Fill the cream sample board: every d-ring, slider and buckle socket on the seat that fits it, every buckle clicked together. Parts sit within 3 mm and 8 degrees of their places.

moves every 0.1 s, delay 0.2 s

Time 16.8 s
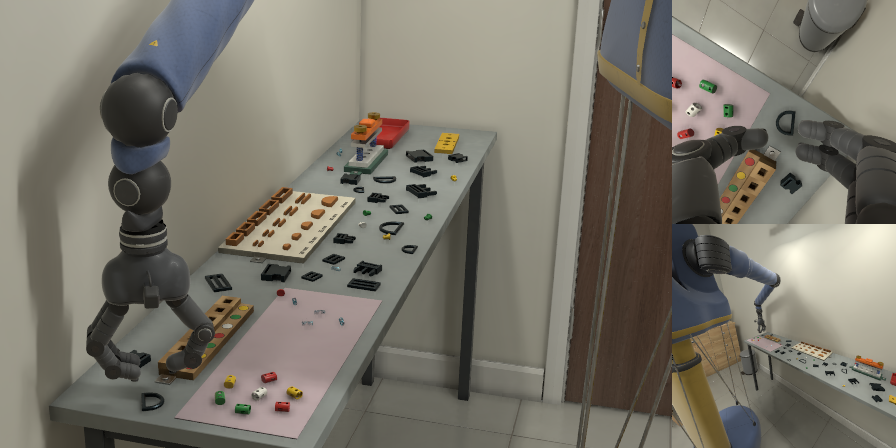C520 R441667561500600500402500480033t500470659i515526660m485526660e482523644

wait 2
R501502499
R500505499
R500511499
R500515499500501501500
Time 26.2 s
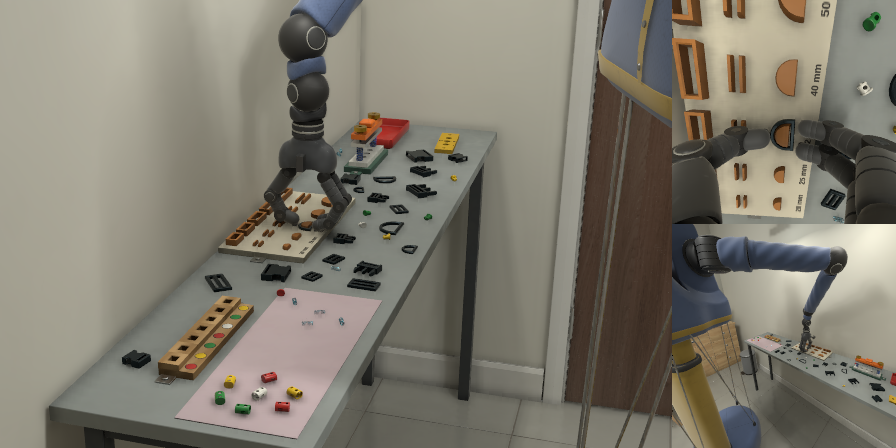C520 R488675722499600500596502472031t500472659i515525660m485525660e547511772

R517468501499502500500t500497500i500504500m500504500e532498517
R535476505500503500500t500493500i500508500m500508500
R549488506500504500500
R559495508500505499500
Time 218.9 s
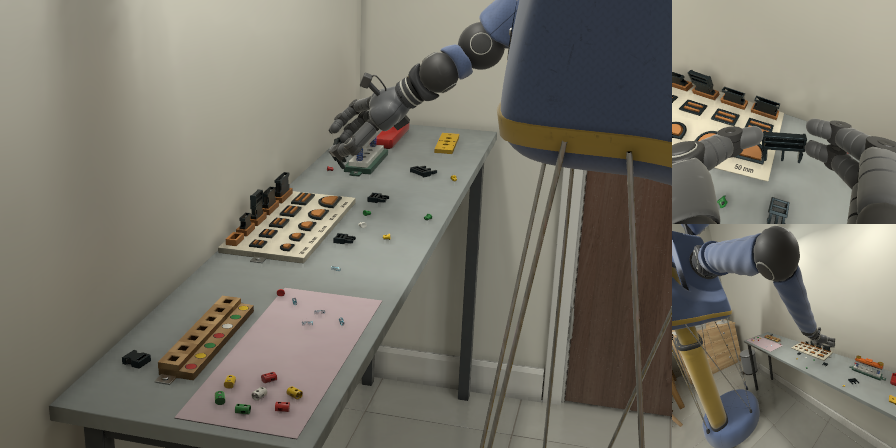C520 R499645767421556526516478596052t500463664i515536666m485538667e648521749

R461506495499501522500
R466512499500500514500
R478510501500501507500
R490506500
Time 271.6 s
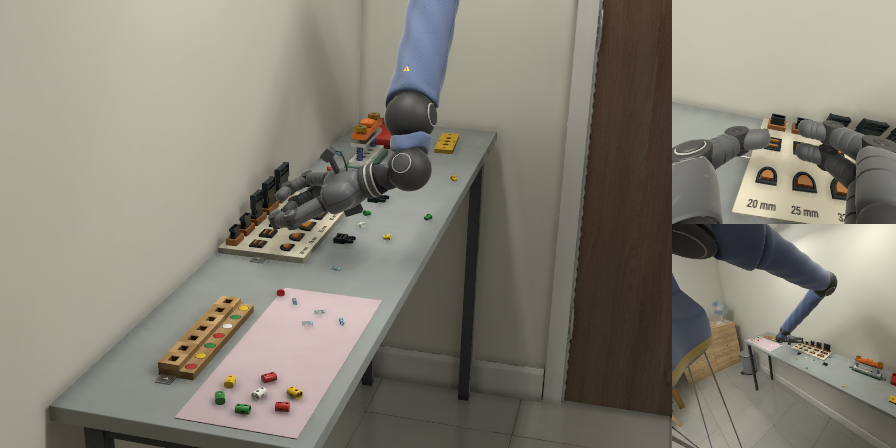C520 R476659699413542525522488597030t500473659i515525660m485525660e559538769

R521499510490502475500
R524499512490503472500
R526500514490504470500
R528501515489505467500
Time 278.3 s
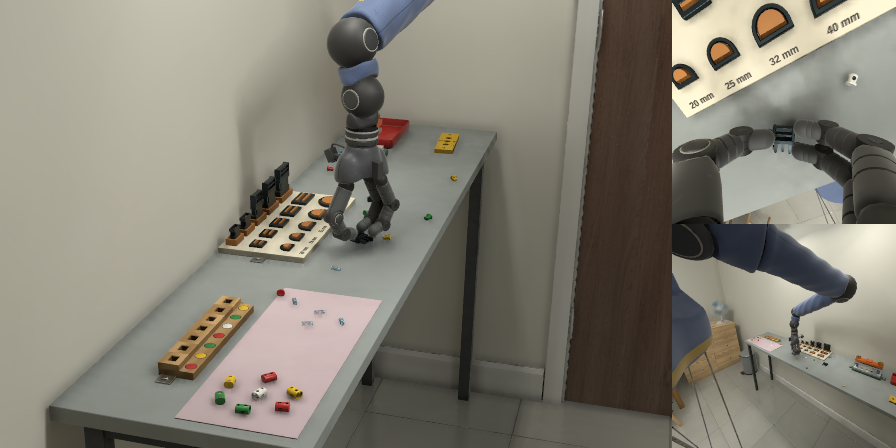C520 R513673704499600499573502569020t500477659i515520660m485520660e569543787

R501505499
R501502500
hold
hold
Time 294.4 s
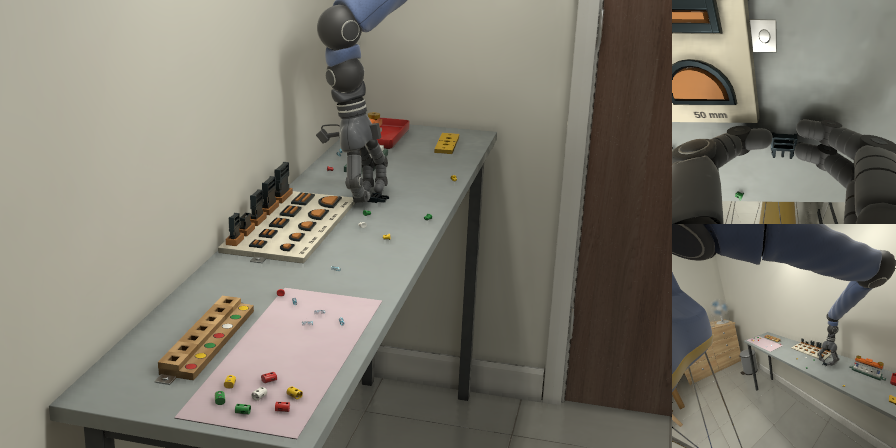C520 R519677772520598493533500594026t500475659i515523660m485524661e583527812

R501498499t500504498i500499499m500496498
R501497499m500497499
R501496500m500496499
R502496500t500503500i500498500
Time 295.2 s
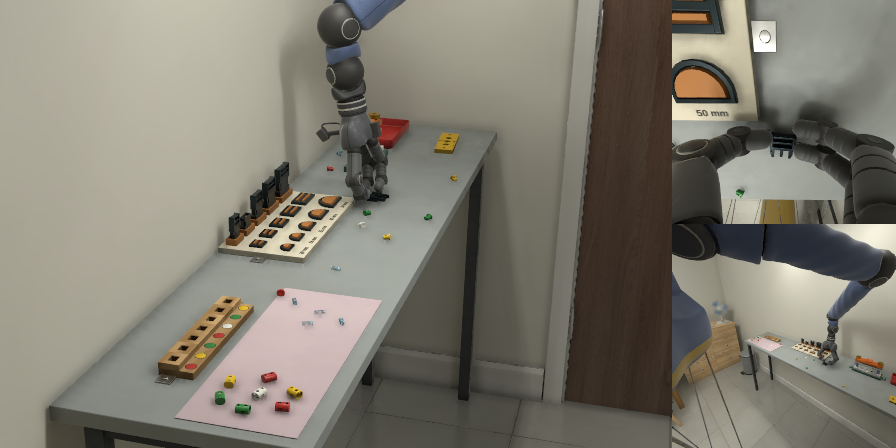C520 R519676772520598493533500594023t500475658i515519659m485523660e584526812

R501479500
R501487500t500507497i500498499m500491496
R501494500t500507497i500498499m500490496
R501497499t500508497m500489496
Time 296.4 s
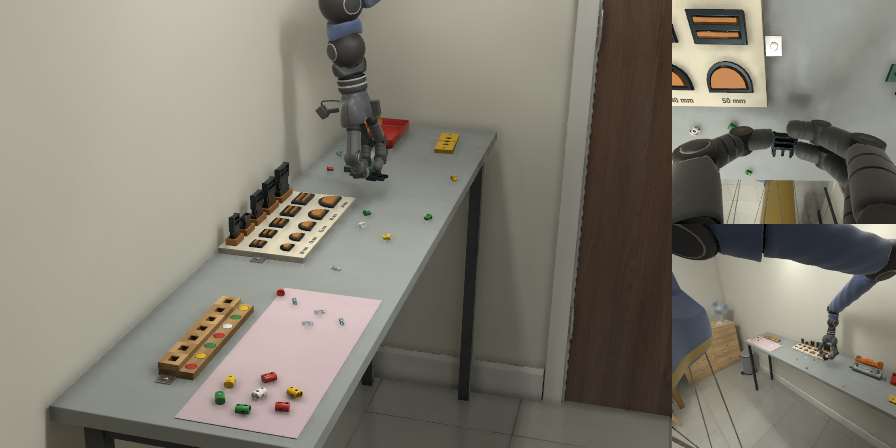C520 R518664771516599494533500594018t500477659i515511657m485524662e587521817

R468486453512496532500
R467486450512496533500t500513493i500498499m500480490
R468488453512496532500
R468489453512496532500t500514493i500498500m500479490
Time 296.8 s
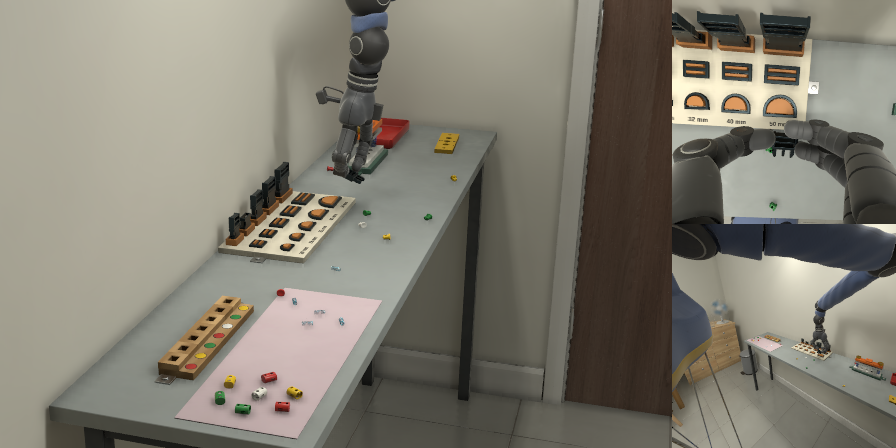C520 R504658754477597508528499596016t500478659i515509656m485524662e587519817

R468489453513496532500
R473490459512497528500t500514492i500497499m500477488
R479492467510498523500e480515470
R481493472509498521500t500515492i500497499m500475487e476505466
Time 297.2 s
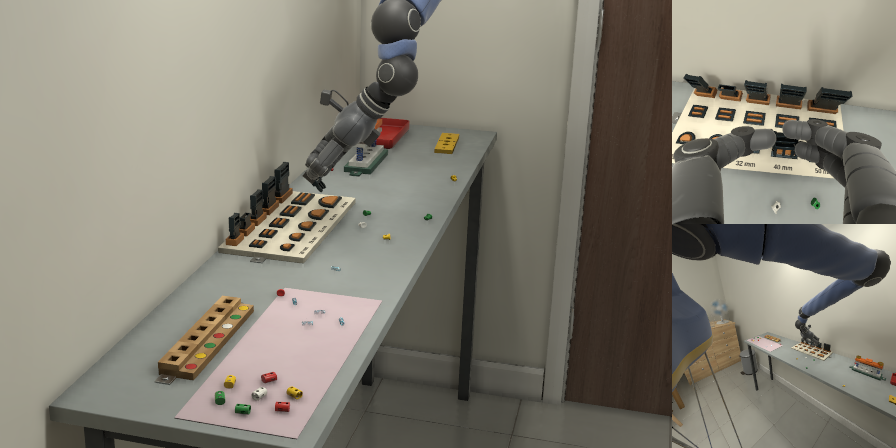C520 R488652734436574521524493597015t500479659i515507656m485525663e579527807

R480495474508499520500e468497456
R477498476508499519500i500499500e462494443
R475500478509499518500t500513493i500501501m500477489e461494434
R473501480508499517500t500512493i500502501m500478489e466499432
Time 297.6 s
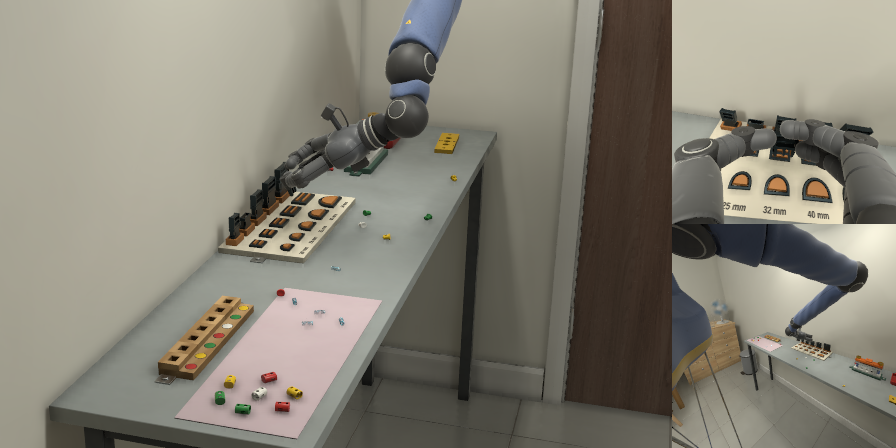C520 R478649721417547528526488596013t500479659i515504655m485525663e569531792

R470507486506499513500t500511494m500479489
R472512494504499509500t500510494i500502501
R482511499t500510495i500502501m500480490
R492506501501500501500m500479489
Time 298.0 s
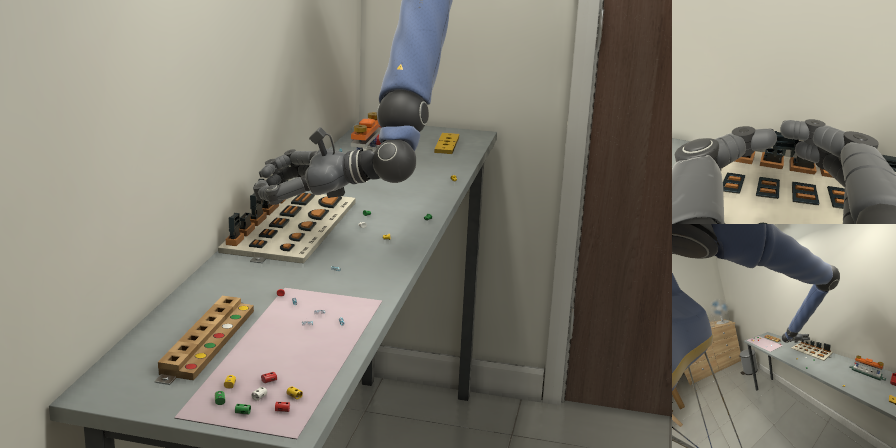C520 R465651713408524531528484595013t500480660i515506655m485525664e555531765

R498501502
Rm500478488
hold
hold
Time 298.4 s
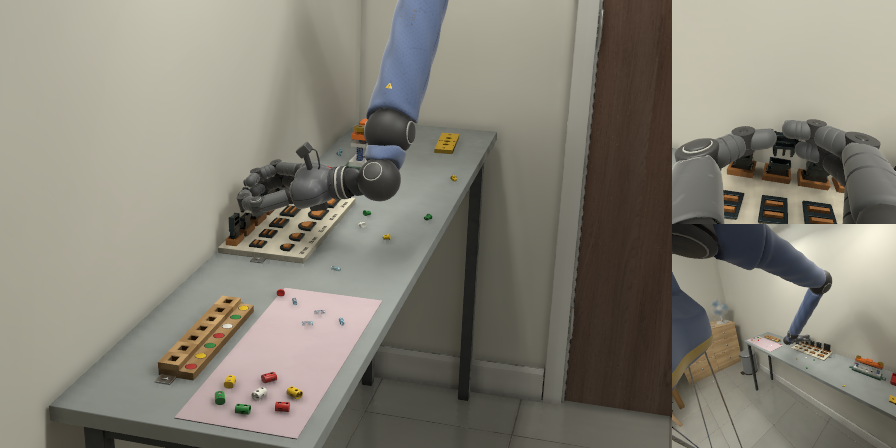C520 R460654713407519531528483594014t500479660i515507656m485525664e554534759

R502500499501501501500
R502502499502502501500
R502502499502503500500
R502501499501503500500
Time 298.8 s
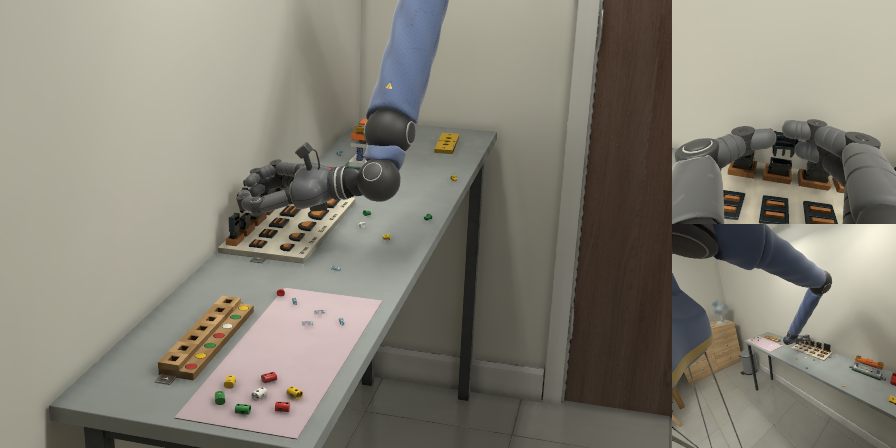C520 R460655713407519532529483594015t500479660i515507656m485525663e554535758

R502502499
R501503499
R501501498500500501500
R501500498499500501500
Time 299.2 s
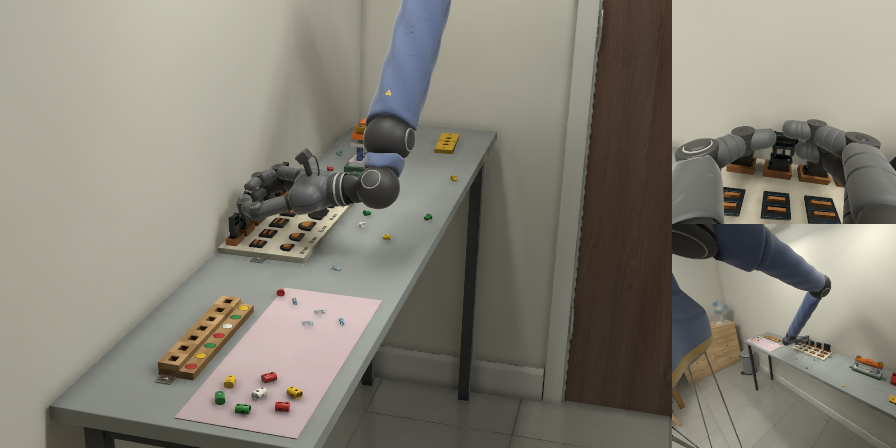C520 R460657713408518536532481593015t500479660i515507656m485525663e555539758

R501500500496500501500
R502500503493500502500
R502500503493500503500
R502500502494500502500
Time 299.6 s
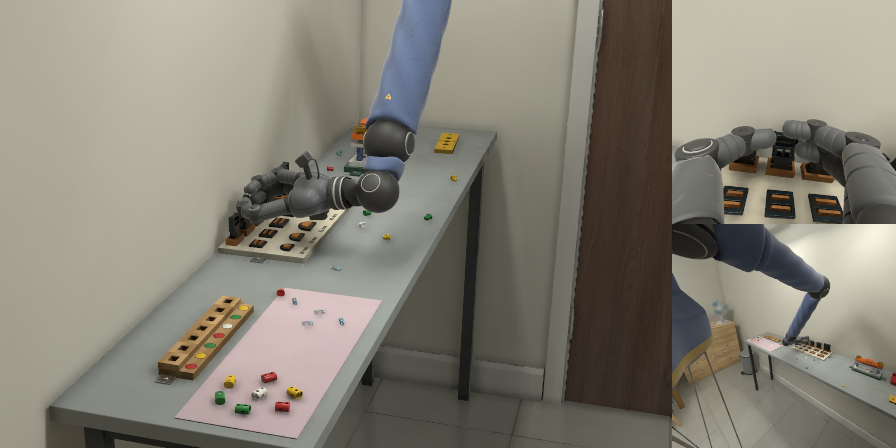C520 R460658712408518535533484593015t500479660i515507656m485525663e555540757

R502499501496500501500
hold
hold
hold
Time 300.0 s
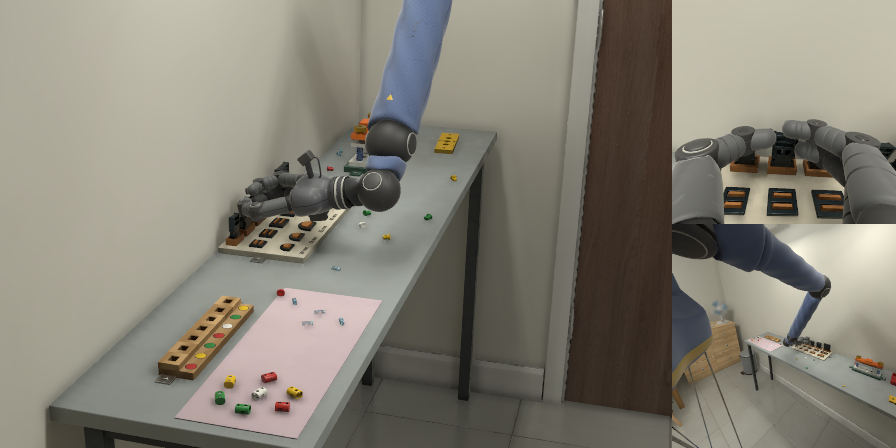C520 R460659714408519534533493594015t500479660i515507656m485525663e555539758

R501500499
R501502499
R501504500
R501506500
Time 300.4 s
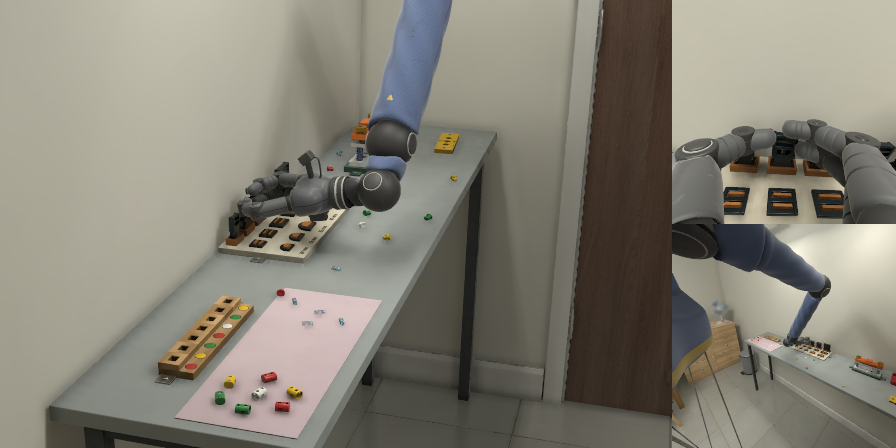C520 R460659714408519534533493594015t500479660i515507656m485525663e555540758

R502505500
R502503499
hold
hold
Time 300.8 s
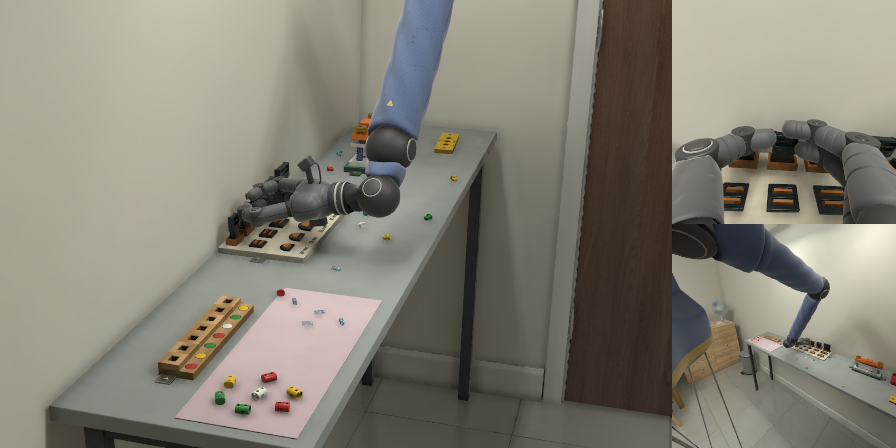C520 R460661714408519534533493594015t500479660i515507656m485525663e555542757

R501500499
R501498499t500510495
R501496499
R501494499m500478487
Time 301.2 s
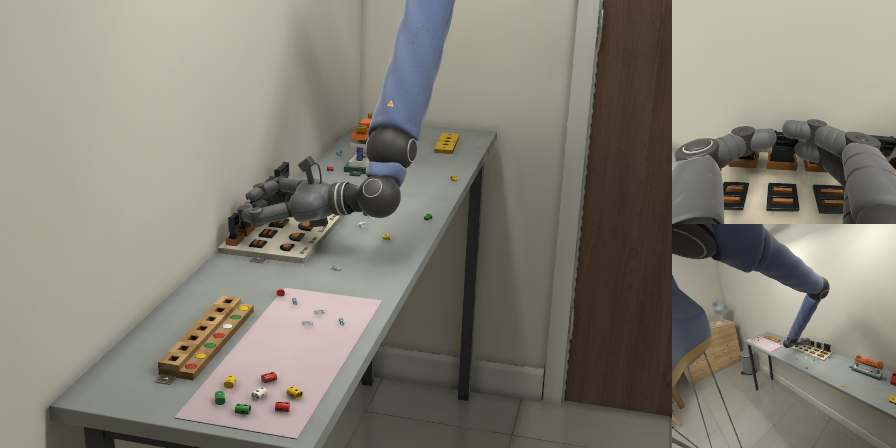C520 R460661714408519534533493594015t500479660i515507656m485525663e556542757

Rm500477487
R502495499
Rm500479488
hold
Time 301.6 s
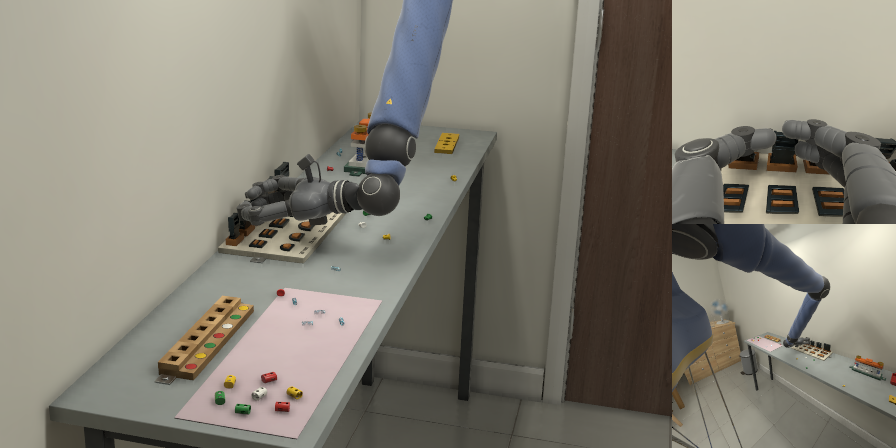C520 R460661714408519534533493594015t500479660i515507656m485525663e555541757

hold
R501501499t500510495m500478487
R501504499t500515492i500496498m500474484
R501505499t500517491i500495497m500472483
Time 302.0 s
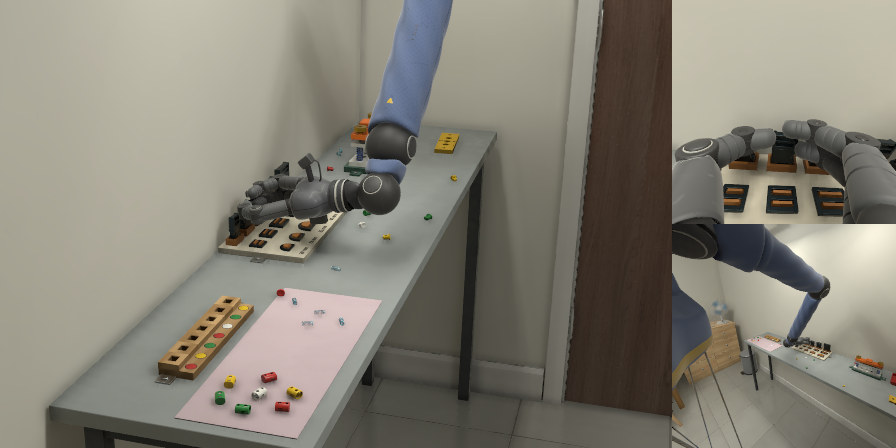C520 R460660714408519534533493594015t500479660i515507656m485525663e555540757

R501505499t500518490i500494497m500471482
hold
Rt500520487m500474488
R501502500
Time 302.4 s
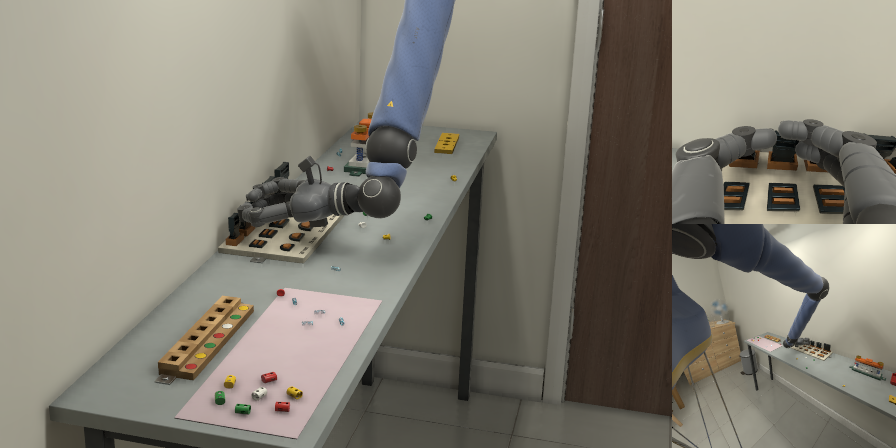C520 R460661714408518534533494594012t500480660i515502654m485526663e555542756

R501500500
R501497501
R501495501
hold
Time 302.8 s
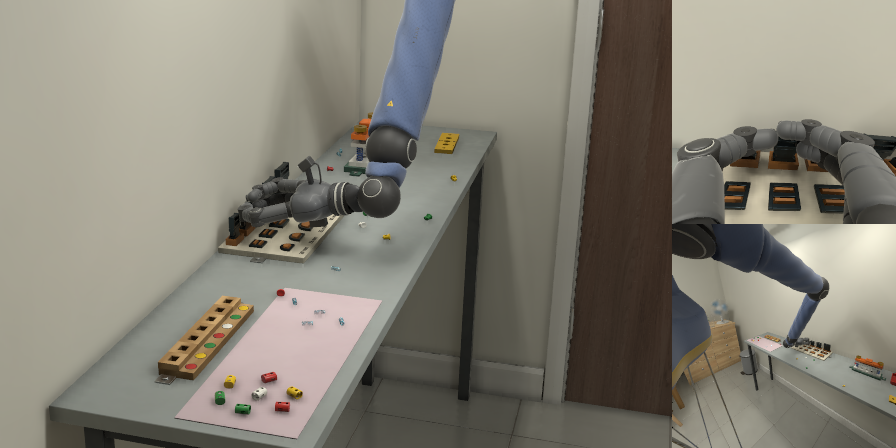C520 R460661713408519534533493594010t500481660i515501653m485527664e556542756

R501495500
hold
hold
Rm500472486
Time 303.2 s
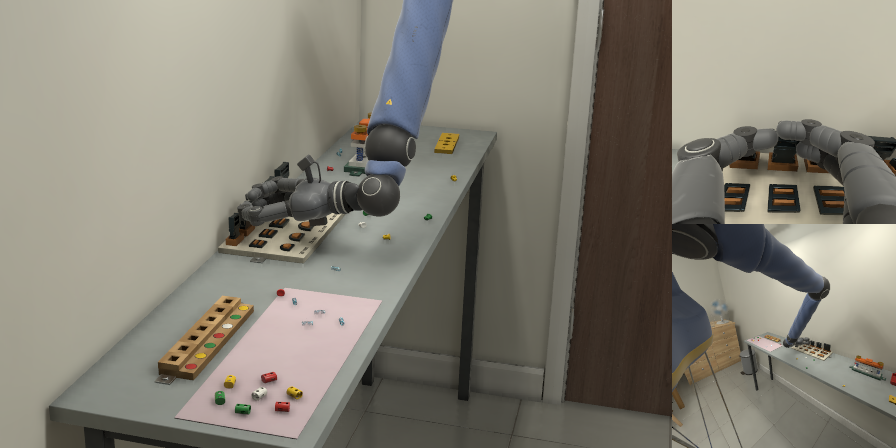C520 R460661714408519534533493594010t500481660i515501653m485527664e555541757

hold
hold
R501497500
R501495500
hold
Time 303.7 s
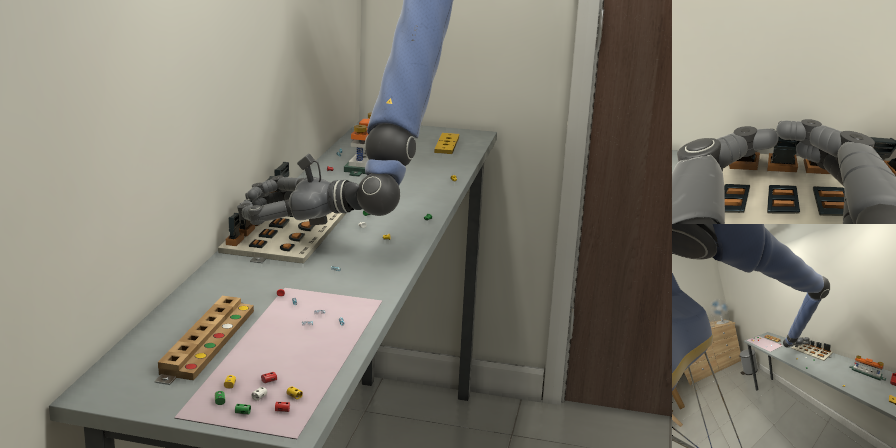C520 R460661714408519534533493594010t500481660i515501653m485527664e555541757

hold
hold
R501499500t500510493m500484493
R501500500t500501500m500498500
R502501500t500499500i500501500m500501500
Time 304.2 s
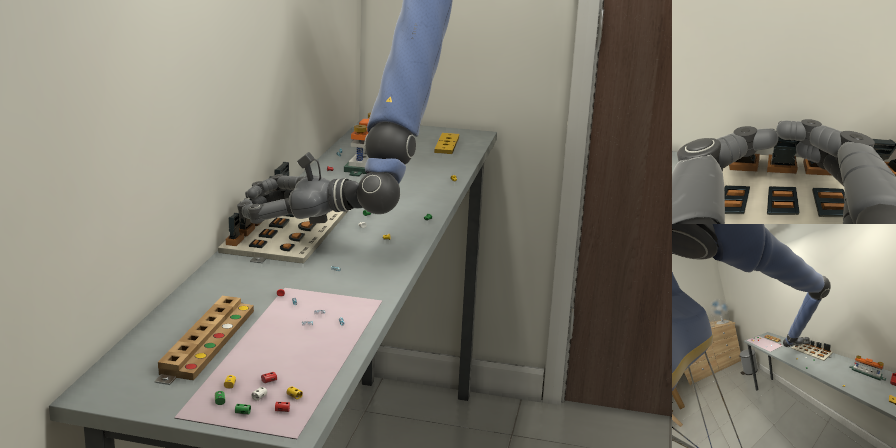C520 R460660714408519534533494594010t500481660i515501653m485527664e555540758

R502502499t500497500i500503500m500503500
Rt500496500i500505501m500505500
Rt500492499i500516503m500507498
R506495499t500491499i500521505m500505497
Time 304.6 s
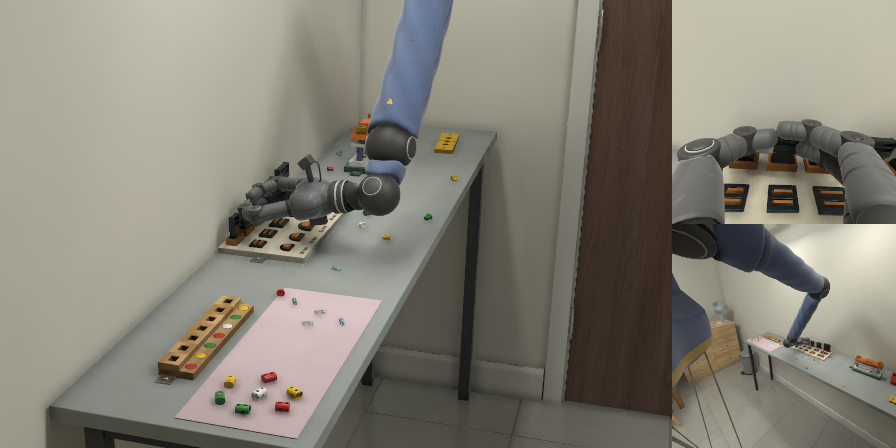C520 R460661714408519534533493594012t500480660i515502653m485527664e555541757

R513490497i500519505m500500497
R526482492t500497500i500512504m500496498
R538473487t500500499i500506502
R543465486i500503501m500496499
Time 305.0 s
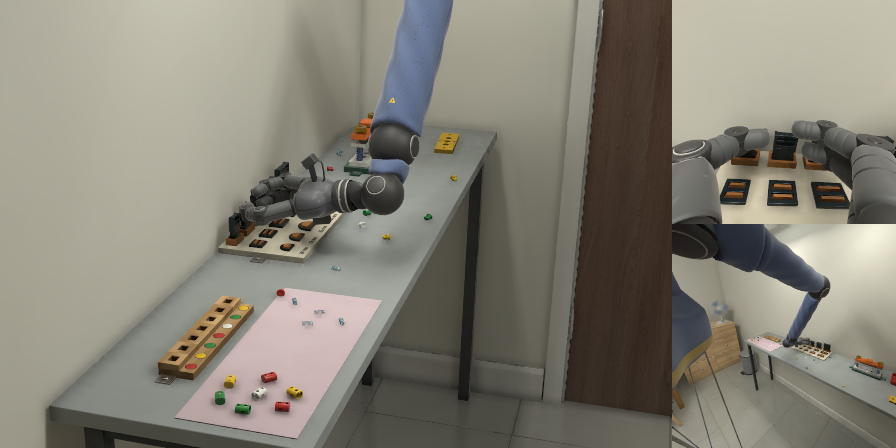C520 R463660713408519533533493594033t500471659i515521658m485533662e555539758

R543461486
R541461488
R534464489
R523475493
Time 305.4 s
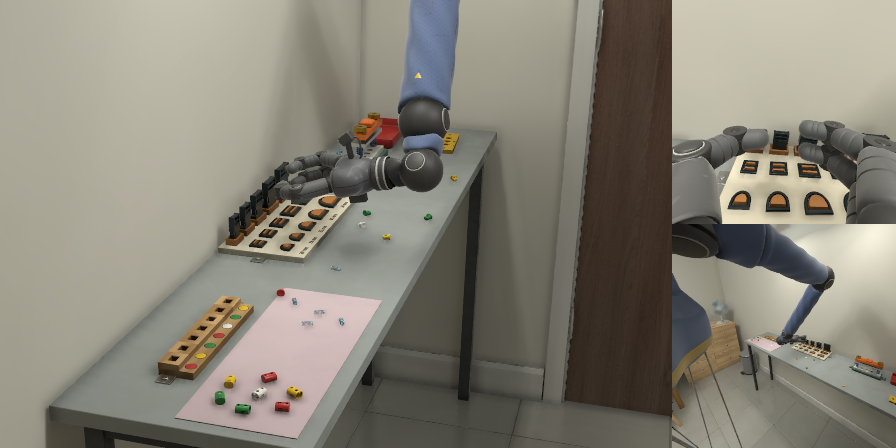C520 R480646708408520533532493594034t500471658i515526660m485528661e554528762

R513486496e503502506
R505493497
hold
R501498500
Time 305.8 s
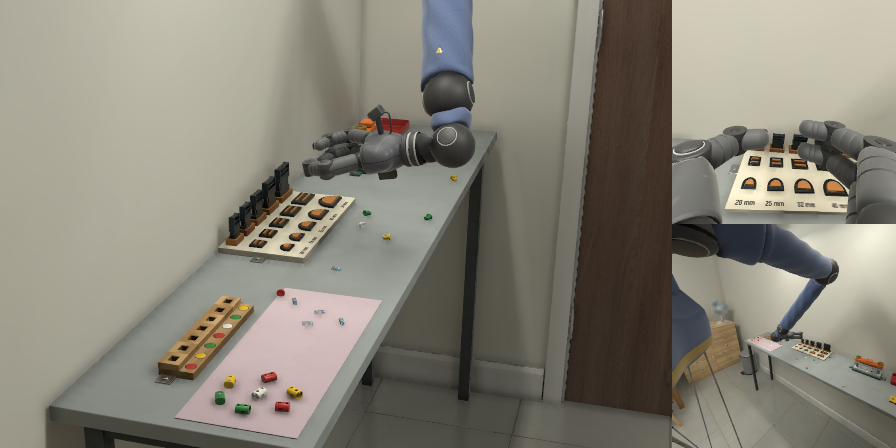C520 R491636705408520533533493594034t500471658i515527660m485528661e554523766

hold
hold
hold
hold
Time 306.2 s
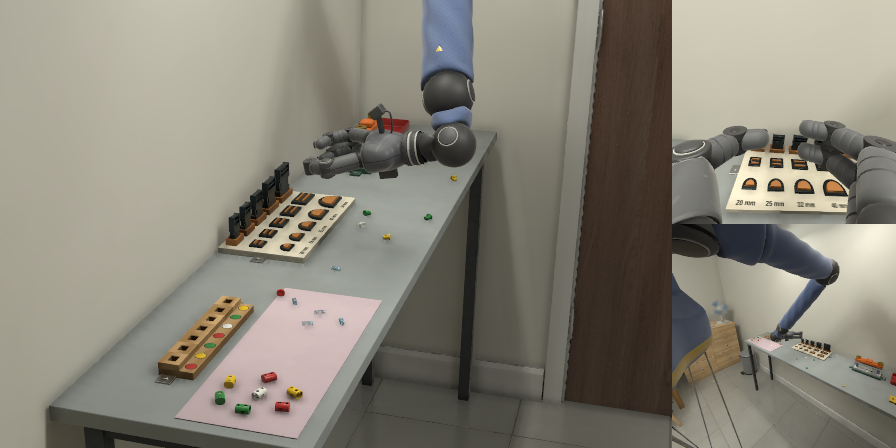C520 R491635704408519534533493594034t500471658i515527660m485528661e554523766

hold
hold
hold
hold
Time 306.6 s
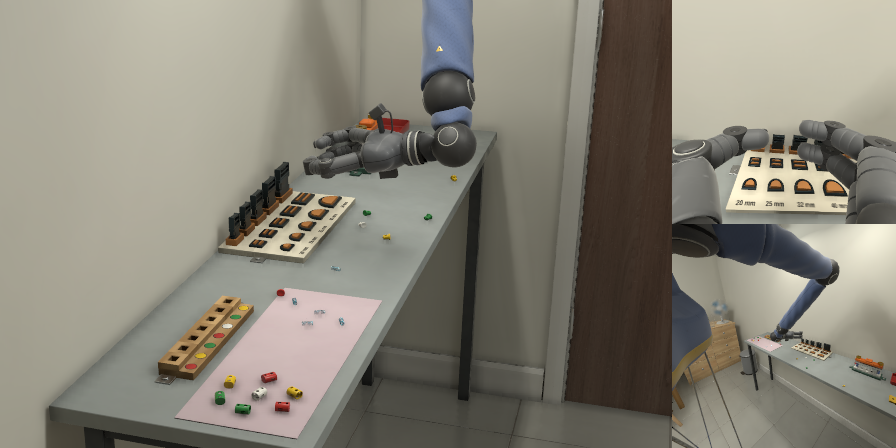C520 R491635705408519534533493594034t500471658i515527660m485528661e554523766

done
